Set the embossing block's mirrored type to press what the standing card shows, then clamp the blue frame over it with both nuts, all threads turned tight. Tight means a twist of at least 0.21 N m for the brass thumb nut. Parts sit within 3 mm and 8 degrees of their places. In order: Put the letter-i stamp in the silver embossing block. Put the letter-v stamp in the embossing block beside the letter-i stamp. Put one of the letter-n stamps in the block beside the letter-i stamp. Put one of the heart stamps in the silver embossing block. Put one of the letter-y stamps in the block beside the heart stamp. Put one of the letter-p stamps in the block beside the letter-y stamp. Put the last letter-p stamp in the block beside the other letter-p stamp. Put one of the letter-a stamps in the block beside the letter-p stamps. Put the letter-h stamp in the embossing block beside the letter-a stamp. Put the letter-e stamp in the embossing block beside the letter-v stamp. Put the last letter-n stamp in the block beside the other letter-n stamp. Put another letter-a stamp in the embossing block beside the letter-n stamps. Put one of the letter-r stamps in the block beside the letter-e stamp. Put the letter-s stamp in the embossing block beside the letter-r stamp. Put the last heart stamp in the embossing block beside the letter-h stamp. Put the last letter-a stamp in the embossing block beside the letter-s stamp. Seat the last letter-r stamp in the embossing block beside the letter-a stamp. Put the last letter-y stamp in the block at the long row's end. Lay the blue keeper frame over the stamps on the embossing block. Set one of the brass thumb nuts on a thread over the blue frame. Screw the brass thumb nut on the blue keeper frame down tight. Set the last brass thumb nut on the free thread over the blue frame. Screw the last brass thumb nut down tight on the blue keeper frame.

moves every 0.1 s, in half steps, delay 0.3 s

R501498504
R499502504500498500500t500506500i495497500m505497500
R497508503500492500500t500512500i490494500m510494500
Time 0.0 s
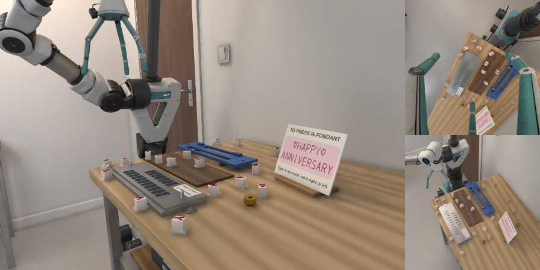C511 R440490462500600500585500553175t500404700i583548700m417548700e363458475

R494514502501488502500t500511500i490494500m510494500
R494520502499484503500t500511500i491495500m509495500
R492526503499480503500t500511500i490495500m510495500
R490532501501476502500t500511500i491495500m509495500
R487536500501472504500t500511500i491495500m509495500
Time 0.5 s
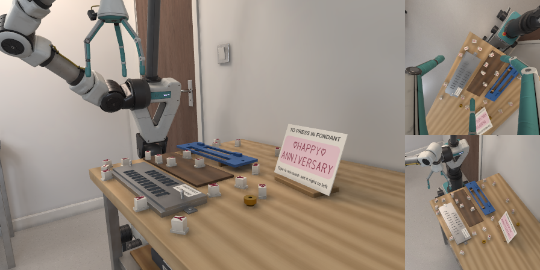C511 R439492462500600500582500557153t500417700i572541700m428541700e362460475

R487540500501470504500t500511500i491494500m509494500
R488546502501466504500t500511500i491494500m509494500
R485550501501464504500t500511500i490494500m510494500
R484554502502460506500t500511500i490495500m510495500
R483558500502458506500t500511500i490495500m510495500e476538493
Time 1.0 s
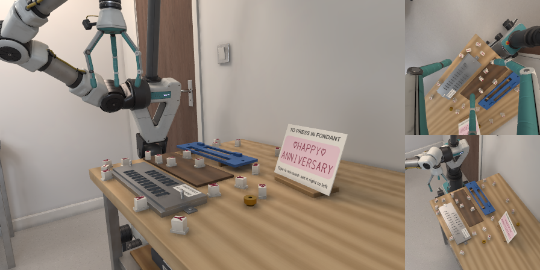C511 R436501462497600500567502574113t500438700i555531700m445531700e359466472

R484560502502456506500t500512500i490494500m510494500e477536495
R481560500504456505500t500512500i490494500m510494500e476536498
R481560500504456505500t500512500i490494500m510494500
R481560500504456505500t500512500i489494500m511494500
R483560500504456505500t500512500i489494500m511494500
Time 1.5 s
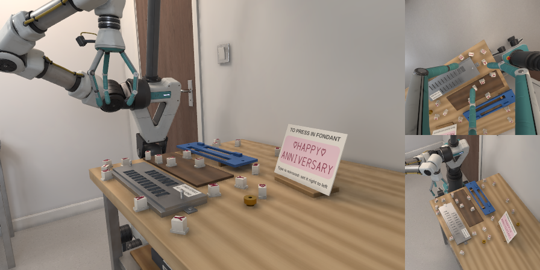C511 R432515461493600501539502592074t500458700i539522700m461522700e355473471

R482560502504456505500t500506500i491495500m509495500
R481560500506456504500t500504500
R481560500506456504500t500505499i496497499m504497499
R483558500506458504500t500501500i499499500m501499500
R484556502506460504500t500499500
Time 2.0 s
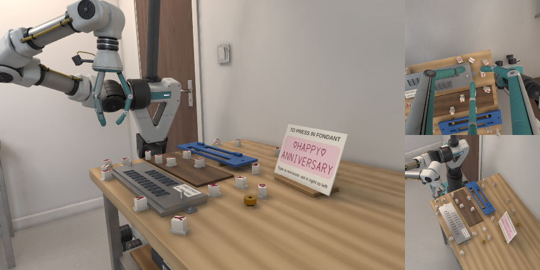C511 R427529460488599501505500600041t500473700i524514700m477514700e351481470

R485552501506462504500e480524505
R485548501503466503500
R487544500503470503500
R490540501503474503500
R492536501503478503500
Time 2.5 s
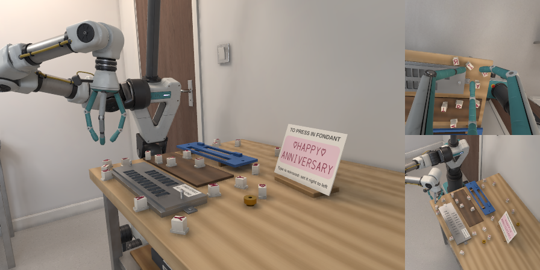C511 R423542460485599502475495597039t500474700i523513700m477513700e348487470

R492530503503482501500
R494524502503486501500
R496520501
R499514503
R501510504500498500500
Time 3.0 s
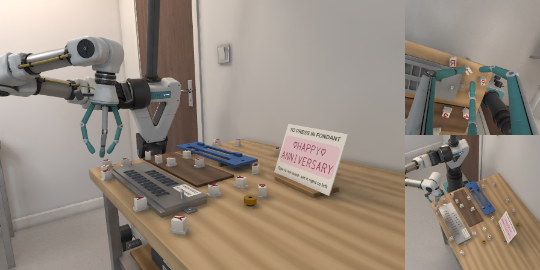C511 R421550460483599501459492591039t500474700i523513700m477513700e346490470

hold
hold
R501498502
hold
hold
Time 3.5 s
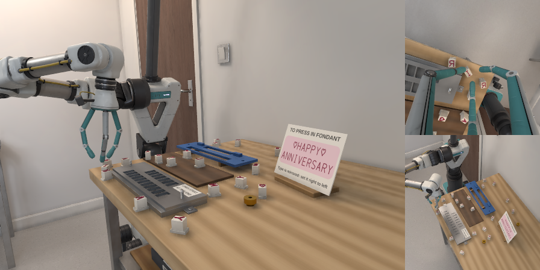C511 R421553460483598501457491590039t500474700i523513700m477513700e346491470

hold
hold
R501496504
R502494506
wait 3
R501508502
R501520502
R501530502500502500500
R501530502
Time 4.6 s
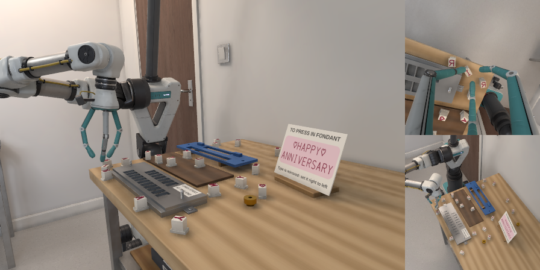C511 R421553460483598501457491590039t500474700i523513700m477513700e346491470

R501526504
R501518504
R501510504
hold
hold
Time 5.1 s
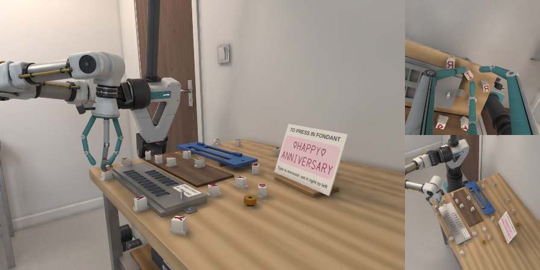C511 R421559460483598502458491590039t500474700i523513700m477513700e346494470

hold
Rt500503500i497498500m503498500
Rt500505500i495497500m505497500
Rt500505500i495497500m505497500
Rt500504499i495497498m505497498
Rt500512496i485491494m515491494
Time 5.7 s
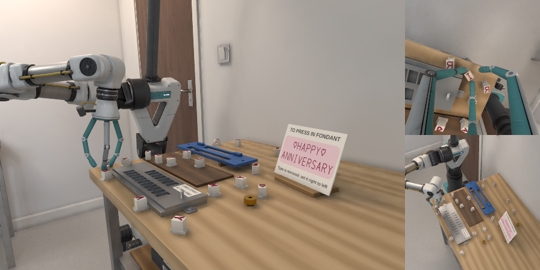C511 R421560460483598502458491590033t500477700i520511700m480511700e346494470

Rt500502500i498499500m503499500
Rt500505499i497498500m505495499
R501498502t500509497i494497498m509489496
R501496502t500507498i495497498m507491497
R501482502t500504499i501501500m503492498
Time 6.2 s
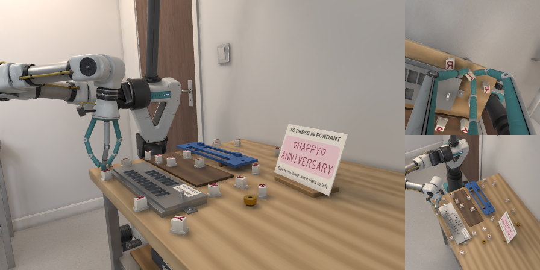C511 R421560460483598502458491590020t500481699i511506698m486511699e346494470

R503466501t500502500i504503502m501493499
R509446495499504498500t500502500i505503502m500495500e507480502
R519434483499512496500t500501500m500497500
R543436459497526492500i503502501
R565448439496540489500t500501500i503502501m501498499
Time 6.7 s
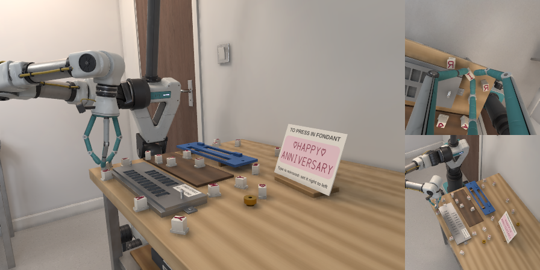C511 R422555459483599502459491591020t500481699i511506698m484509699e346492470

R584468420495552485500
R592484411496558482500m500499499e555476470
R597494407496560482500t500501500m500499500e559480469
R597496407498560482500i501500500e565484469
R597500407500560481500m501499500e565492469
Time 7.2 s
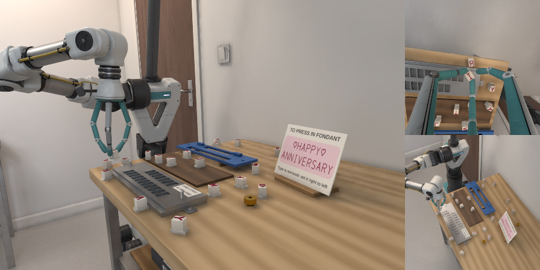C511 R436546445493600503488496599024t500480700i515509699m483509699e356485465

R592504411502558480500e562496472
R579512423501550485500e558502473
R564522440502540487500t500500499
R542536462501526491500i501501500
R521538482
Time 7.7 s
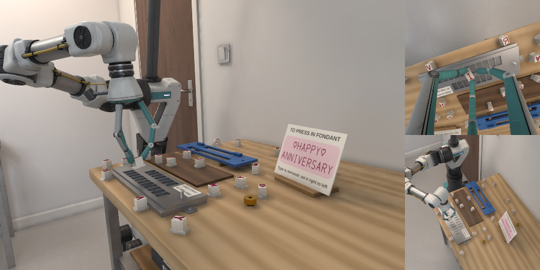C511 R457546426507600505528494596025t500480700i515509699m483510700e369482459

R506528498t500505499i496498499m506497498
R501516502497502499500t500509498i490494497m511494496
Rt500512496i486492494m515491494
Rt500508497i492496497m509490496
Rt500505499i501501501m504490498
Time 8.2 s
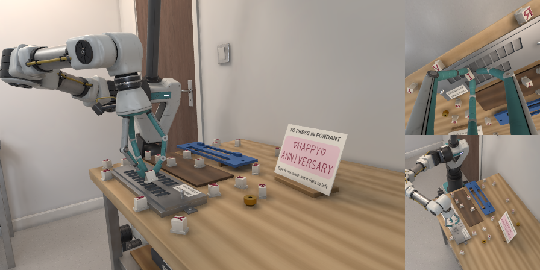C511 R464554419512599504542491590020t500482699i511506698m486510699e375485456

Rt500502500i505503502m500492499
Rt500502500i505503502m500493499
Rt500502500m500496500
Rt500501500i503501501m500498500
Ri503501501m501499500
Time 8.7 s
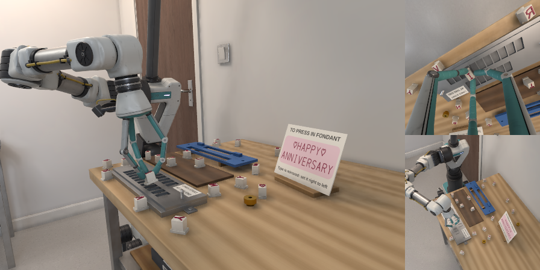C511 R464554419512599504543491590020t500481699i511506698m485509699e375485456

R503498501499510496500t500501500i502501501
R504500499498520494500m501499500
R502502499498518494500i501501500
R503504501
R503506503t500500499i501501500m501499499
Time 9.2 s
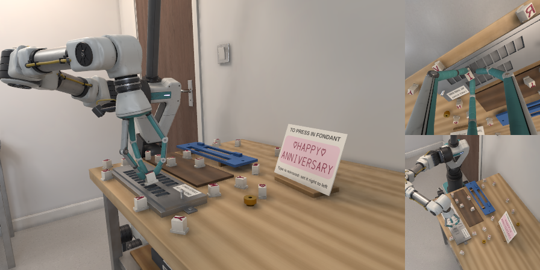C511 R464554419514599503547491588024t500480700i514508699m483509700e374485456

R501506504
R495504504
R491502503501500502500t500505499i496498498m505497498
R496500499503500509500t500509498i490494497m510494497
R503500497509500520500t500513496i485491494m515490494
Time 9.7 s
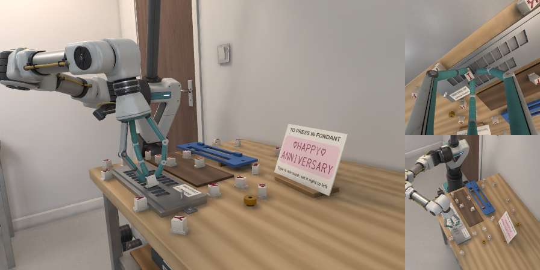C511 R465556419515599502550491586025t500479699i515509699m483509699e373486456

R515504495513500531500t500511497i490494497m513488495
R521506495517500536500t500507499i499499500m507489497
R518504496512500528500t500503500i504503502m502491499
Rt500501500i506504502m500493499
Ri504503501m501494499
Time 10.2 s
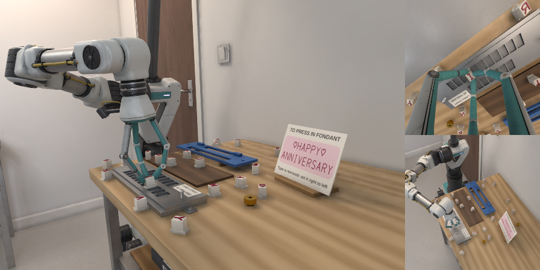C511 R464557418499600509552493585015t500483699i507504696m487511699e386484453

R499498503t500501499i503501500m500496499
Rt500501500i502501501m500497500
Rm500498500
Rt500501500i499500500m500499500
Rt500500499m500500499
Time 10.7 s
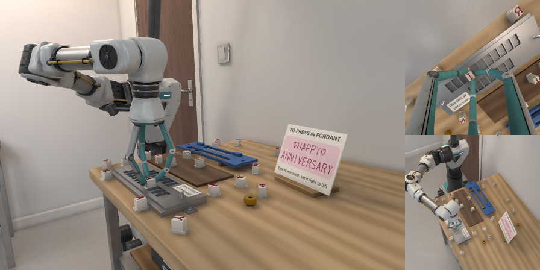C511 R465557418493599512552494585021t500481699i512507698m485510699e391483452

Rt500499500i500500499m499500500
Rt500498500i502501500m498500500
Rt500497500i503502500m497501500
Rt500497500i503502500
Ri504502500m498501500
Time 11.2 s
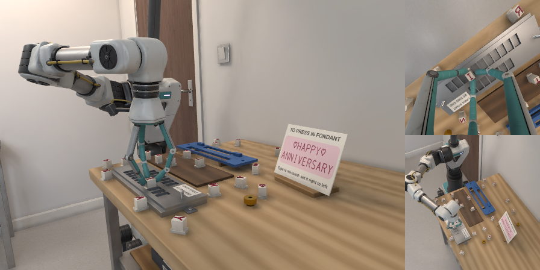C511 R465558418493599512552494585024t500479699i513508698m484511699e391483452

R501494504i504502501m498501500
R501478504i504502501
R500460500500504500500
R499452485497520499500
R499458466497542497500e508486504
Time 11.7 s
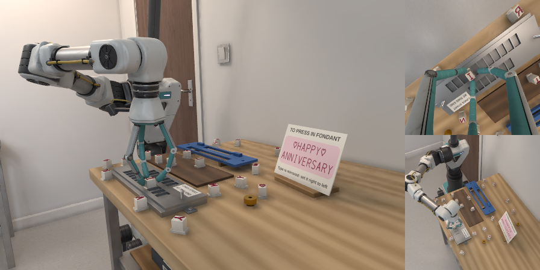C511 R465557418493599512552494585032t500477699i518511699m480512699e391483452

R499472448496564495500
R498484435495578493500
R496494429495584493500
R496498427497586492500
R496500436500578494500
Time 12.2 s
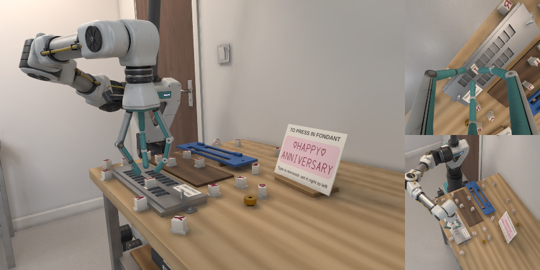C511 R465549409500599511578493563034t500477699i520512699m480513699e392480453

R498502446500566494500
R499510460501550496500
R499516473501534496500
R500514487499520498500
R501510497499508498500
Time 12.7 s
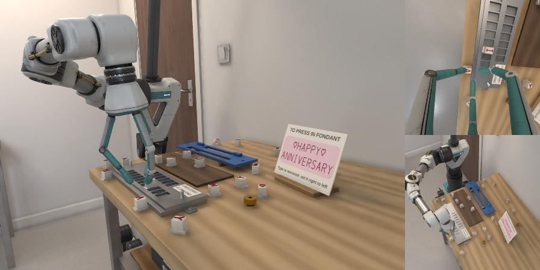C511 R465550396509599508598489515034t500477699i520512699m480513699e393483452

hold
hold
hold
R500508500
R499520498
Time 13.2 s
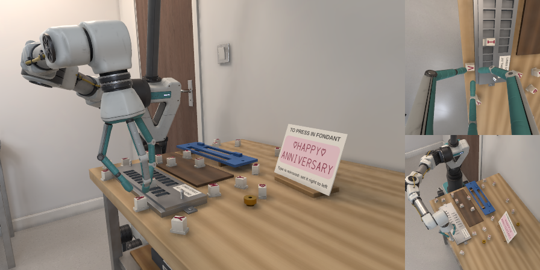C511 R466553393512599507599488503034t500477699i520512699m480513699e393485452

R499528498
R501528502
R499524504
R499520504
hold
hold
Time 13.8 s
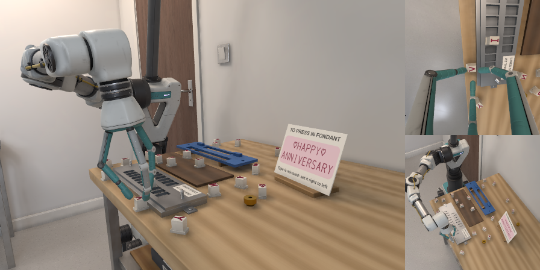C511 R466558392512599507599488503034t500477699i520512699m480513699e393487451

hold
Rt500502500i499499500m501498500
Rt500504500i497498500m503497500
hold
Rt500503499i496498499m503498499
Rt500511496i486492495m514492495
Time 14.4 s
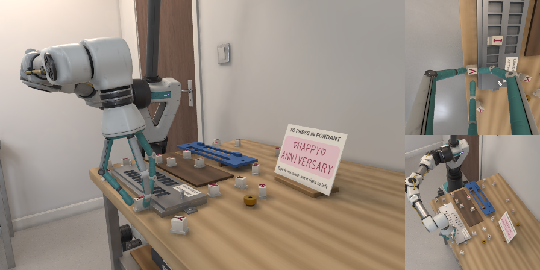C511 R465560392512599507599488503032t500478699i519511699m480511699e393488451

Rt500519493i476486490m523487490
R501494504t500520493i477483490m521488491
R501480504t500516495i483482492m510495496
R501462504498496501500t500508498i493487496m500501501
R501438508496484499500t500506499i496488497m497502502
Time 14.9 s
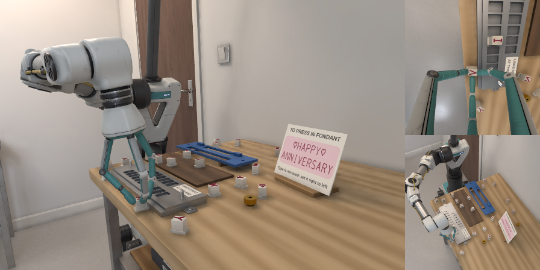C511 R465560392512599507599488503013t500483697i512512698m495503694e393488451

R500428517493468498500t500505499i498488498m497503502
R497440527489444498500t500505499i499490498m497503501e488474508
R497462533484422497500t500505499i499492499m498501501
R496482537482408498500t500504499i497494498m498500500
R494492538482404498500t500506499i495494498m499500500
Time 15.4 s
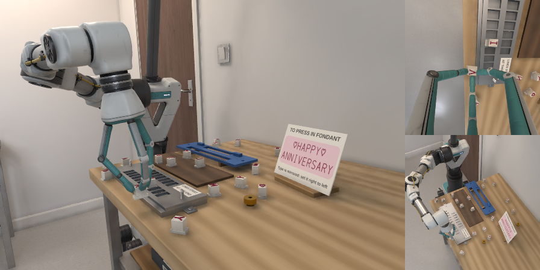C511 R465550393512599506598487516017t500481698i515509698m492505696e392483452

R494496538482402498500
R495496540481402500500t500508498i492492497m503498499
R497498541482402502500e471500508
R497496539482402502500t500506498i493493497m501499500e473500507
R495496540482402504500t500505499i495493498m498501501
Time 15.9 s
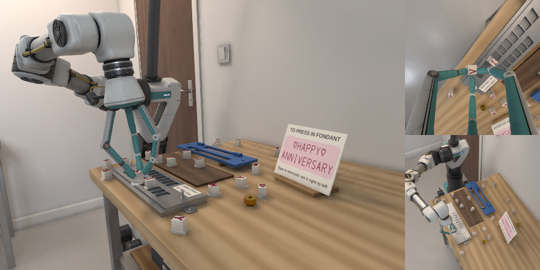C511 R464547400512599500563492577019t500482699i516509699m490506697e383482454

R495496540482402504500t500504500i496494499m497502502
R495498540481402507500t500503499i497495499m496502501
R497498539481402507500t500502499i497497499m496502501
R497498539482402509500i498498499m496502501
R495498540482402510500t500502500e475502509
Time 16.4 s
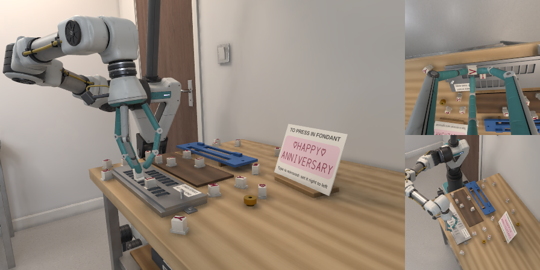C511 R463547408511599495500505600019t500482699i516509699m490505697e378482456

R495498540483402512500t500505499i495495498m502499499e482502509
R495496540481402513500t500506498i492493497m506497498e480504509
R497496539481404513500i493494498m504498499e480508505
R496498537484406514500t500505499i494494498e482506504
R497506535486414514500t500504500i496494499m499501501
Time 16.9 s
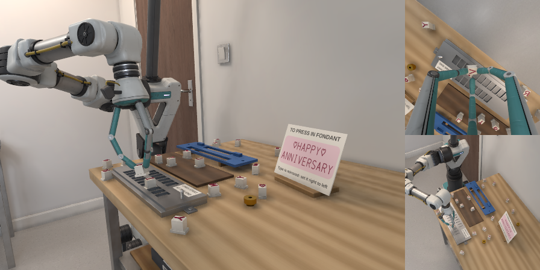C511 R462547416510599488425516565021t500482699i516510699m487507698e371483458

R498516530488428513500t500503500i497495499m498502501
R497530522491450510500t500502499i499496499m497502501
R498538513494470506500m496502501
R500530506t500501500i499497500
R499518504i499498500m498501501
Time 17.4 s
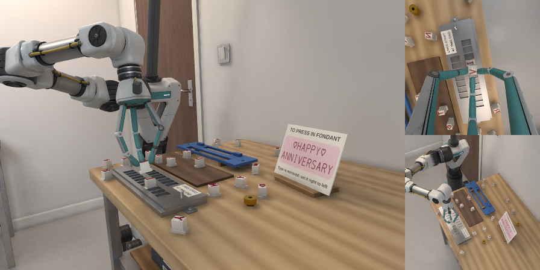C511 R461548423510598483401512508020t500482700i516510699m489506698e368484459

Rt500503499i496497499m501499500
Rt500503499i497497499m501500500
Rt500502499m499500500
Rt500501500i499498499
Rm498501500
